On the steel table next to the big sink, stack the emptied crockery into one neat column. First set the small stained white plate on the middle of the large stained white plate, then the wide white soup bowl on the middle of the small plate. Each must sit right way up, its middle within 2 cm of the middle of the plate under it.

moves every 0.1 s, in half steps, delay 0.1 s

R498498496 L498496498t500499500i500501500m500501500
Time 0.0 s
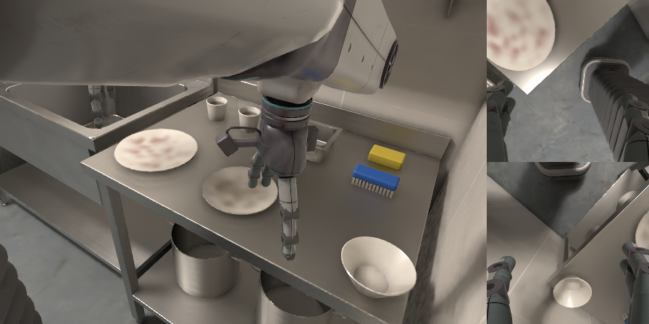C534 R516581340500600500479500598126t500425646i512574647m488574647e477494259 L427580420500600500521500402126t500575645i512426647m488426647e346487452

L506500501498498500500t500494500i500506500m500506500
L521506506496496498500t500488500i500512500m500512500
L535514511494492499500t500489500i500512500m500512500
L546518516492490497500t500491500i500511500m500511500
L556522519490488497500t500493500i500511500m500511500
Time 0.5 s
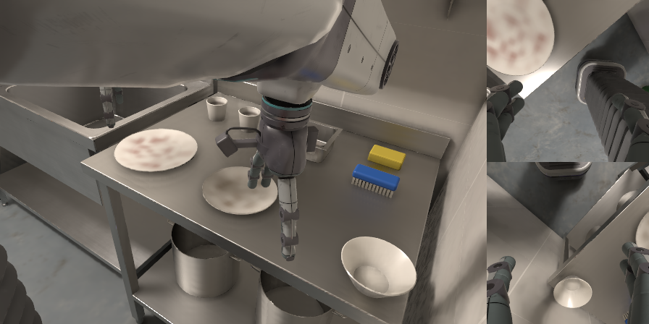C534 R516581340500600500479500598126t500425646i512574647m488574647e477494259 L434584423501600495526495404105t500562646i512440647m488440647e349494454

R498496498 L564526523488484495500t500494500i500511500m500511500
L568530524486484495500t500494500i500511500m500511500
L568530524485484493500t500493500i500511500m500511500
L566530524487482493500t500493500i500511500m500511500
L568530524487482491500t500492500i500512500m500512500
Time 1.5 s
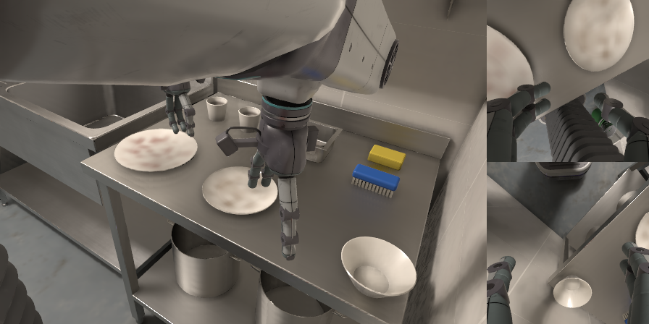C534 R516581340500600500479500598126t500425646i512574647m488574647e477494259 L472602437519594471552465422047t500539646i512474647m488474647e368533454

L562542515487480489500t500488500i500504500m500504500
L553548509489482489500t500488500
L543556506493486491500t500494498i500506498m500506498
L528562504495490492500t500497500i500501500m500501500
L516560499t500498500i500499500m500499500
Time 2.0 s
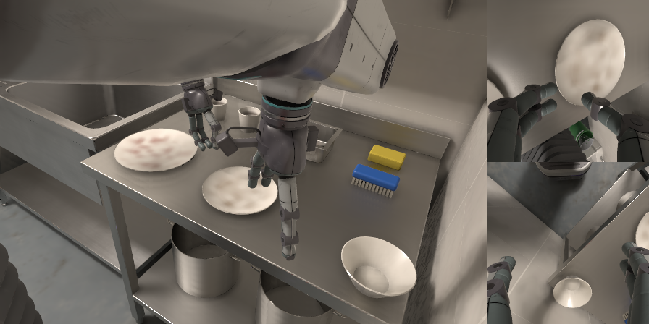C534 R516581340500600500479500598126t500425646i512574647m488574647e477494259 L487617440531589465559454434028t500525645i512480646m488480646e377547448

L506552495500498498500
L502536496t500498500
L500520496
hold
hold
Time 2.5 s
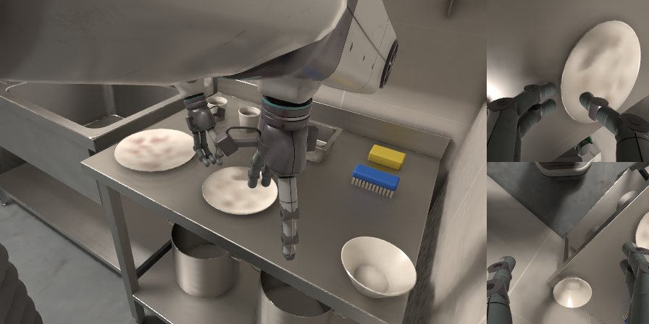C534 R516581340500600500479500598126t500425646i512574647m488574647e477494259 L488627439532588465559453435028t500523646i512478647m488478647e379551446

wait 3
L496494496
hold
L498494496
hold
hold
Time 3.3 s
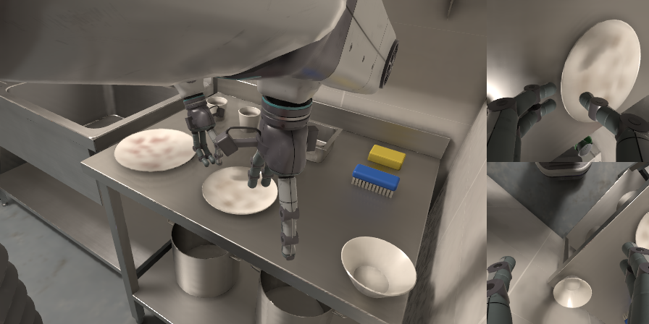C534 R516581340500600500479500598126t500425646i512574647m488574647e477494259 L487626439532588465559453435028t500523646i512478647m488478647e378551446

hold
L498500498
L498506498
L498508496
L498508496
L498508496
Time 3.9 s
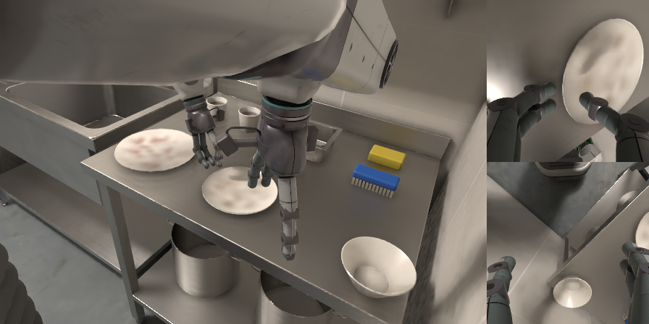C534 R516581340500600500479500598126t500425646i512574647m488574647e477494259 L487629439532588465559453435028t500523646i512478647m488478647e379552445

L498508496
L498508496
L498508498
L498508498
L500506496
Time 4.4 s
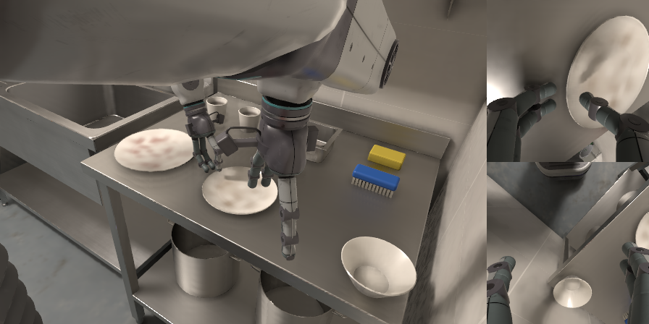C534 R516581340500600500479500598126t500425646i512574647m488574647e477494259 L487632439532588465559453435028t500523646i512478647m488478647e379553444

L500506496
L500508498
L500508496
L500506496
L498496498
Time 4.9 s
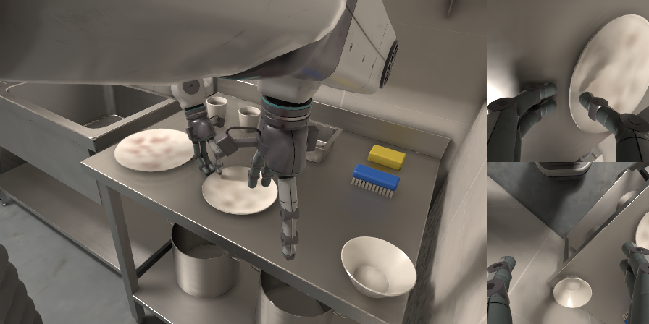C534 R516581340500600500479500598126t500425646i512574647m488574647e477494259 L488634439532588465559453435026t500523646i512479646m488479646e380554444

hold
hold
L498496498
hold
hold
L509496485
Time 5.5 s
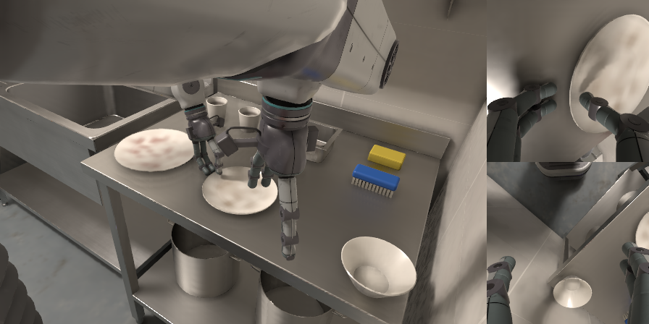C534 R516581340500600500479500598126t500425646i512574647m488574647e477494259 L488634439532588465559453435027t500523646i512479646m488479646e380554444

L518496474
L522496472
L520496474
L514496479
L509496485
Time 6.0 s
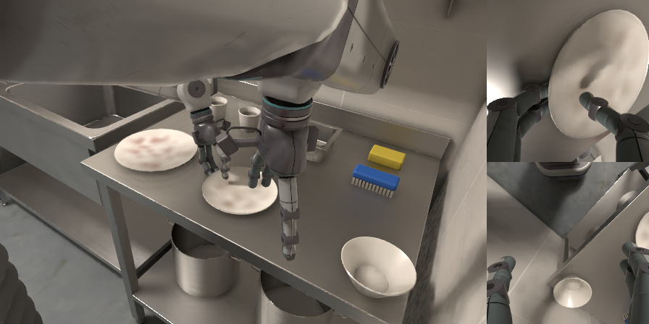C534 R516581340500600500479500598126t500425646i512574647m488574647e477494259 L493634433531588465559453435028t500523646i512478646m488478646e384555442

L505496490
Li500501500
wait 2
Lt500495500i500501500m500505500
Li500500501
Lt500495500i500499500m500505500
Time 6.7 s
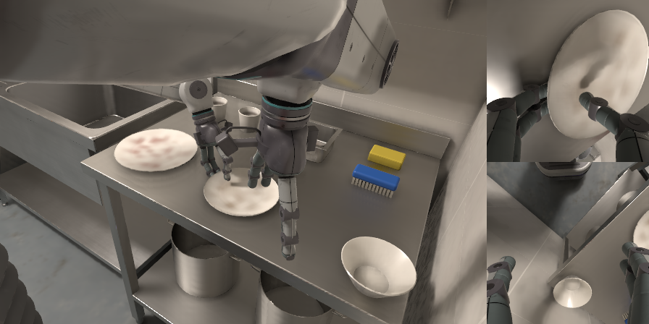C534 R516581340500600500479500598126t500425646i512574647m488574647e477494259 L494633432532588465559453435025t500520646i512477647m488480647e385556442

Lt500495500i500499500m500499500
Lt500495500
Lt500495500
Lt500495500
Lt500495500
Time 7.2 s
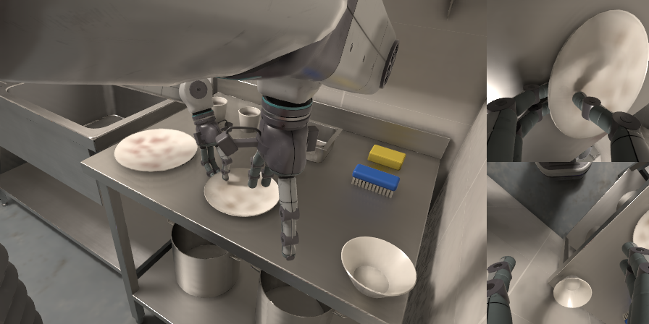C534 R516581340500600500479500598126t500425646i512574647m488574647e477494259 L494633432532588465559453435018t500513646i512477647m488479647e385556442

Lt500495500
Lt500495500
Lt500497499i500503500m500504499
Lt500491495i500509498m500510497
Lt500484490i500515495m500516494
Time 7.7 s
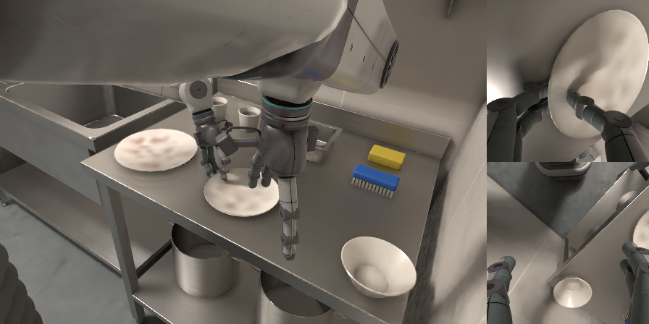C534 R516581340500600500479500598126t500425646i512574647m488574647e477494259 L494634432532588465559453435010t500506645i512478647m488480647e385556442

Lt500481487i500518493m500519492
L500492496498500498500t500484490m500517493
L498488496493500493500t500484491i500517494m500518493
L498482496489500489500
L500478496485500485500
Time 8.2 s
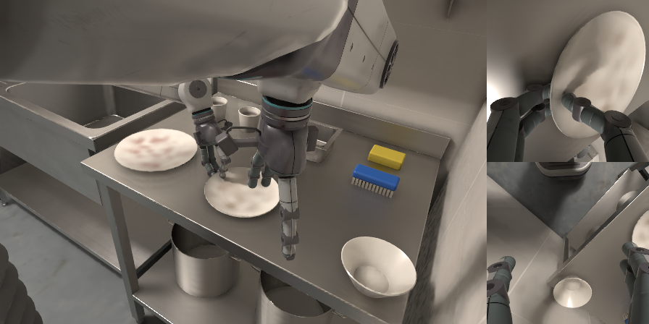C534 R516581340500600500479500598126t500425646i512574647m488574647e477494259 L494632432535586462558448437000t500501642i512483645m488485645e383557442

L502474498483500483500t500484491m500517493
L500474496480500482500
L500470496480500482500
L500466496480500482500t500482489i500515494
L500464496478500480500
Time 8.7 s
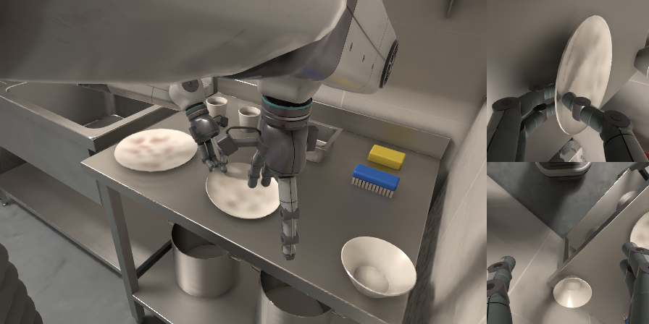C534 R516581340500600500479500598126t500425646i512574647m488574647e477494259 L495626431547571448548430447000t500501643i512484645m488487645e377560440

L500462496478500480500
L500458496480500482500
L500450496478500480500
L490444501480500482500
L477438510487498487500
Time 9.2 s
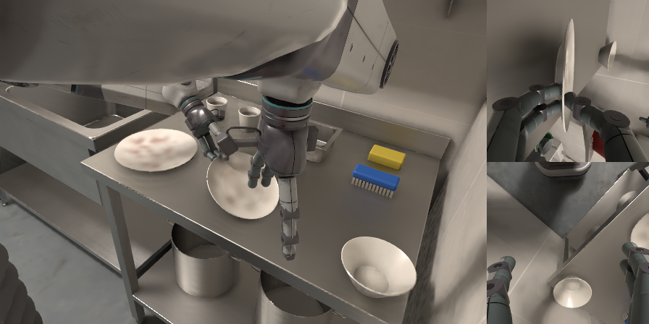C534 R516581341500600500479500598126t500425646i512574647m488574647e477494259 L495615430558550436534413463000t500503644i512485645m488487645e373564438

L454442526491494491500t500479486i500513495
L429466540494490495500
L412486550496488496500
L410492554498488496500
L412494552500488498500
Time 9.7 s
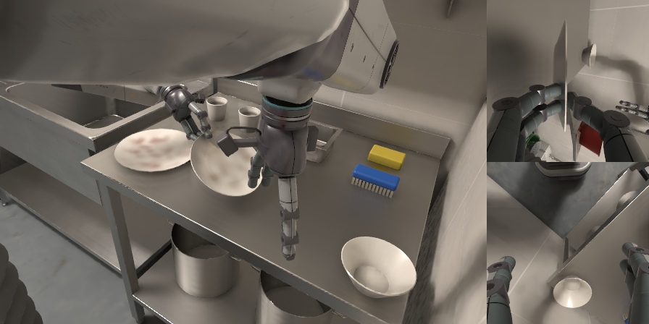C534 R515581341500600500479500598126t500425646i512574647m488574647e477494259 L478606441566543438532410471001t500504644i512485644m488487645e353558441

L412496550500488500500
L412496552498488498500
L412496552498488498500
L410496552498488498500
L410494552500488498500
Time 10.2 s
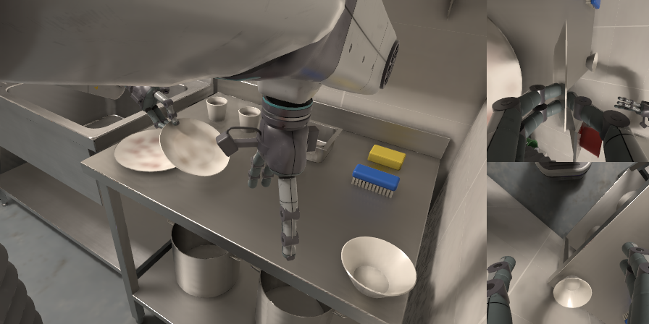C534 R516581340500600500479500598126t500425646i512574647m488574647e477494259 L455606456573543447535410474001t500504644i512485644m488487645e334552438

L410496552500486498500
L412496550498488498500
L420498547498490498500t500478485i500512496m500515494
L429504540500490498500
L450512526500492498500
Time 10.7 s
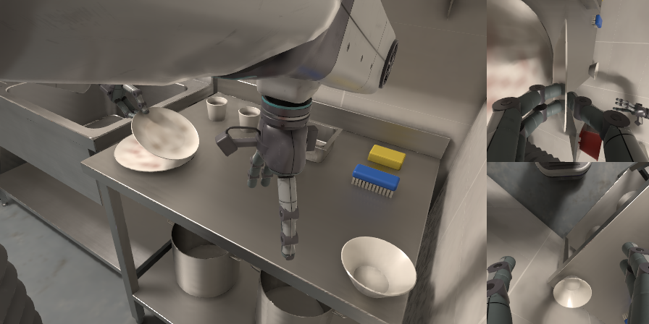C534 R516581340500600500479500598126t500425646i512574647m488574647e477494259 L431606471579543456537410479001t500503644i512485645m488487645e322551432

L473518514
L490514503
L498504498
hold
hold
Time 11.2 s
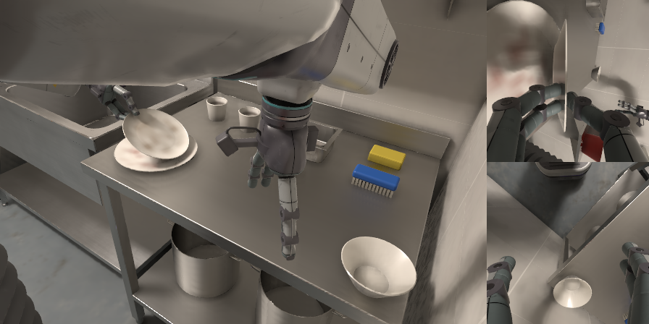C534 R516581341500600500479500598126t500425646i512574647m488574647e477494259 L426610475580543458538410480001t500503644i512485645m488486645e322552431

hold
hold
L500508496
L500522496500500500500
L500524496502500504500
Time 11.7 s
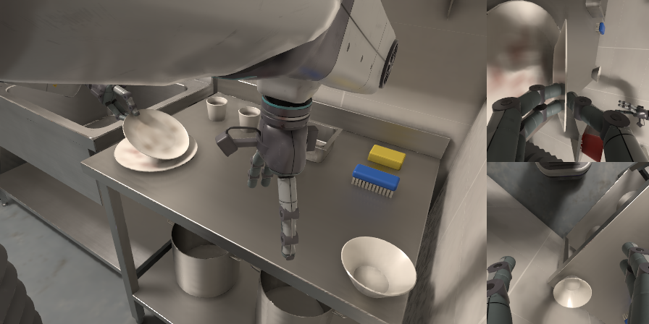C534 R516581340500600500479500598126t500425646i512574647m488574647e477494259 L427612474580543458538410480001t500503644i512485645m488486645e323553431

L500520498505500508500
L500520496507500511500
L498516496507500513500
L498512496507500513500
L498512498509498515500
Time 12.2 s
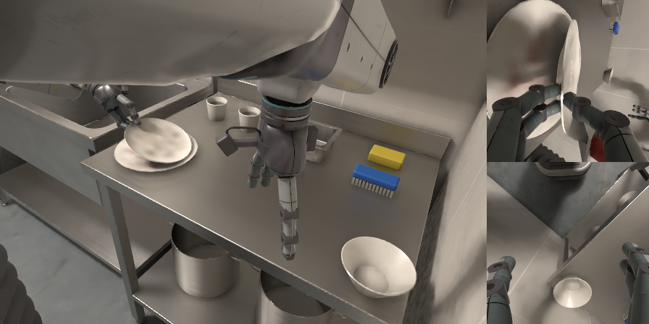C534 R516581340500600500479500598126t500425646i512574647m488574647e477494259 L427619474575553460547415475000t500502643i512485645m488486645e324551433

L498512498510500519500
L498510498510500521500
L498510496512500521500
L498510496514500523500
L498510498514500523500t500482488i500515495m500517494
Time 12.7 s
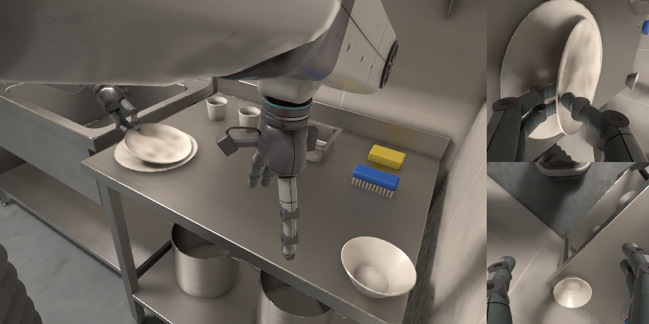C534 R516581340500600500479500598126t500425646i512574647m488574647e477494259 L426624474563570467562429467000t500500642i512484646m488486645e324543438

L498510498514500523500e514470523
L498510498512500523500e518482519
L498510498512500523500t500483489i500516493m500519492e519488516
L498510498510500519500e519494514
L498508498507500515500e515494511
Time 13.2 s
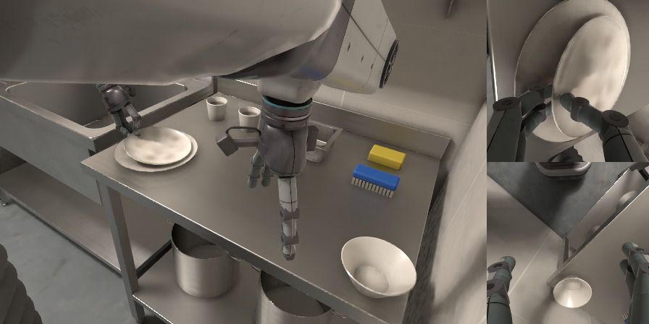C534 R516581340500600500479500598126t500425646i512574647m488574647e477494259 L426628475546585475575448460000t500499641i512483646m488485646e328537443

L498502498505500508500t500484490i500517493m500520491
L496496498504500504500
L496496498
Lt500485491m500521490
L498498498t500489494i500514495m500516493
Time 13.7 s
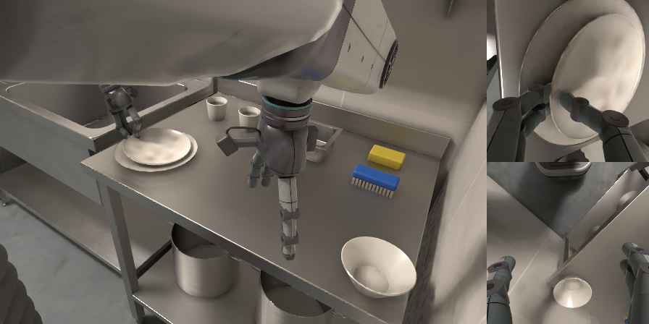C534 R516581340500600500479500598126t500425646i512574647m488574647e477494259 L426630475542588478578453458000t500499641i512482647m488484647e328537443

L498496498t500496498i500505498m500506498
L496492500t500501500i500499500m500499500
L494490501i500499500m500499500
L492488501t500502500i500498500m500499500
L490488501t500503500i500498499m500498499
L488488501t500509501i500495499m500495499e493510493
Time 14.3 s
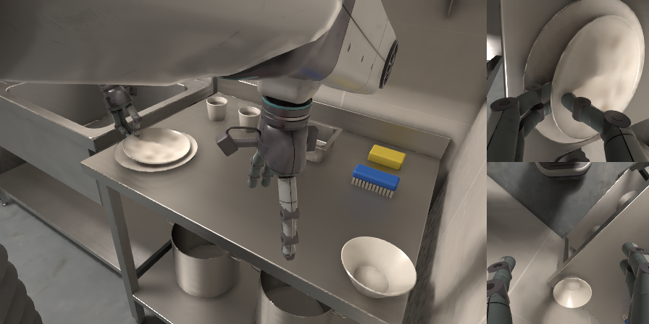C534 R516581341500600500479500598126t500425646i512574647m488574647e477494259 L424628476541588478578453458005t500502641i512479647m488481647e327536443

L484486503t500520503i500490499m500490499e491516489
L482482506t500519503i500490499m500490499e489512489
L481474508498500500500t500514502i500495500m500495500e487514485
L481466508t500507501i500501500m500501500e484518481
L484452505i500504500m500505500e484520479
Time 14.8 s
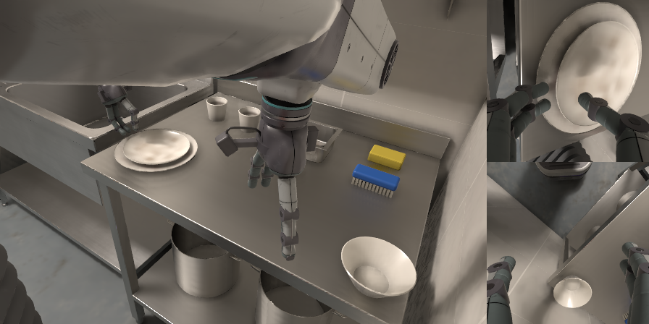C534 R516581340500600500479500598126t500425646i512574647m488574647e477494259 L420623478542588478578453459035t500523645i512470646m488472646e323540439

L490438499i500505500e486524479
L505426490i500505500e491518485
L522424476e499516492
L548442456500500500500e514518499
L569466438500500498500e523510510
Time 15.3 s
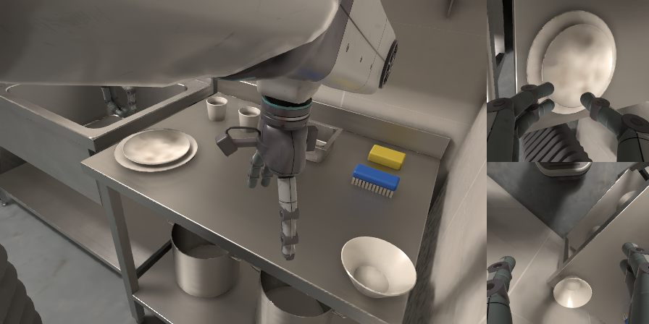C534 R515581340500600500479500598126t500425646i512574647m488574647e477494259 L424606473542588478578453459031t500524645i512476646m488476646e322546435

L578482429498500496500e530502519
L582492425e534500523
L582494427
L580492427500500496500
L580494425
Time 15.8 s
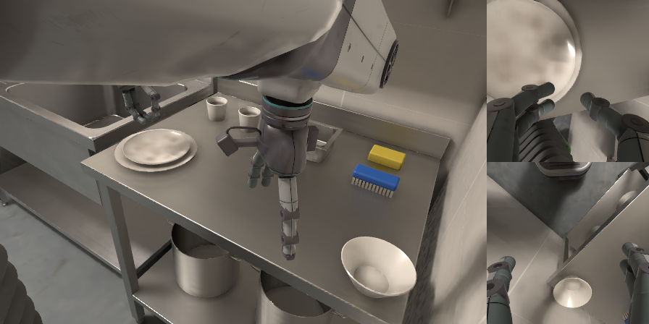C534 R516581341500600500479500598126t500425646i512574647m488574647e477494259 L447604454543587477577451459031t500524645i512476646m488476646e331545441

L580494425498500496500
L580494427
L578494427
L578494429500500496500e574506518
L574494431e570538498
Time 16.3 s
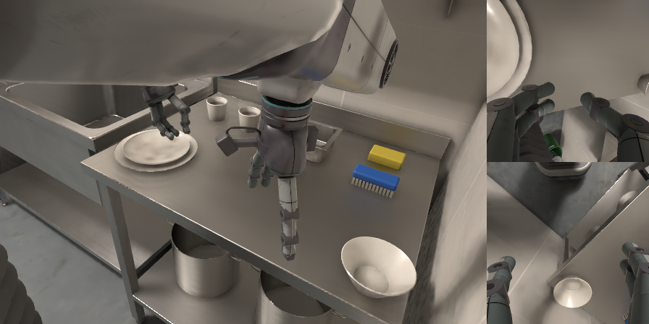C534 R516581340500600500479500598126t500425646i512574647m488574647e477494259 L470603434545586476576449460031t500524645i512476646m488476646e350542449

L576494429498500496500e575550489
L578494427498500496500e579552483
L582494425
L584492424500500496500
L582492427
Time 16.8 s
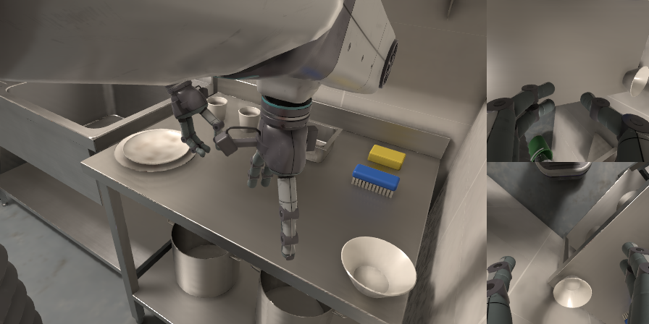C534 R516581340500600500479500598126t500425646i512574647m488574647e477494259 L492603415547585475575447460031t500524645i512476646m488476646e371556444

L580494425498500496500
L580492425
L580494425
L582492425500500496500
L580494425
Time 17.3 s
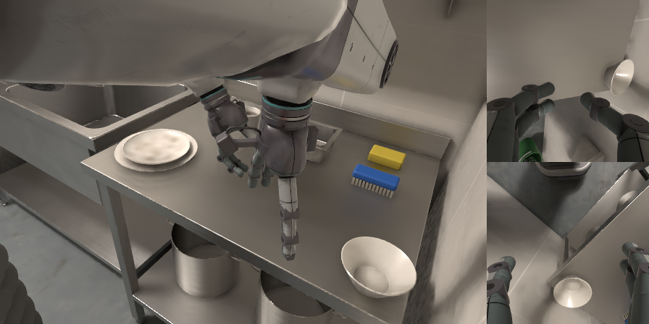C534 R516581340500600500479500598126t500425646i512574647m488574647e477494259 L515602395549583474574445461031t500524645i512476646m488476646e395564432

L580494427
L578494427500500496500e581506437
L578496427e576502433
L578498427500498496500
L576508429
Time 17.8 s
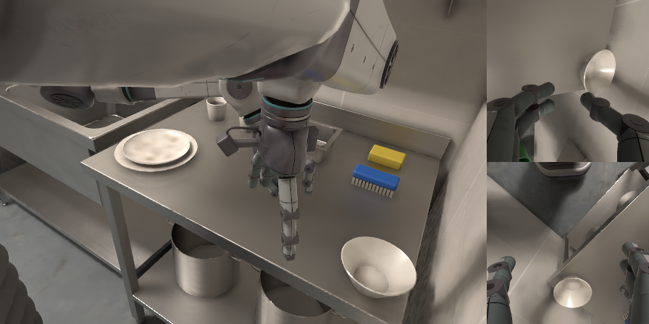C534 R516581340500600500479500598126t500425646i512574647m488574647e477494259 L540602373551582473572442462031t500524645i512476646m488476646e417564415

L573524433500500496500
L552546451
L531562469
L513554489
L502538496
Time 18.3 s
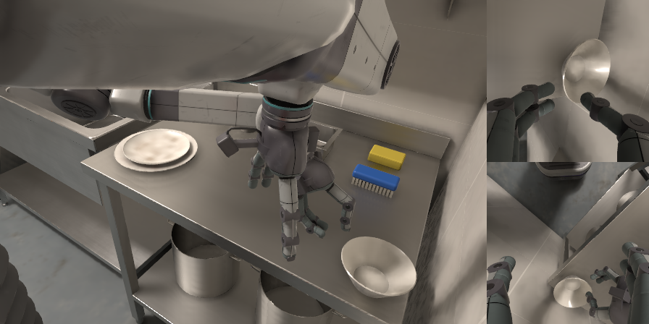C534 R516581340500600500479500598126t500425646i512574647m488574647e477494259 L551615364551581473572442461031t500524645i512476646m488476646e428562401

L496518500
hold
hold
hold
L508510495
L517522492498500500500
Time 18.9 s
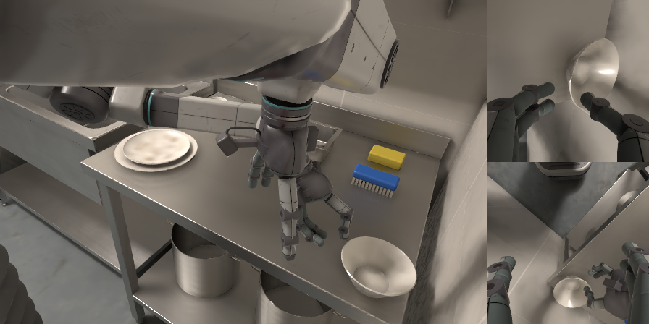C534 R516581340500600500479500598126t500425646i512574647m488574647e477494259 L551618364552581473571441462031t500524645i512476646m488476646e429562399

L521530488
L521532488
L519532488
L513524491
L503510494
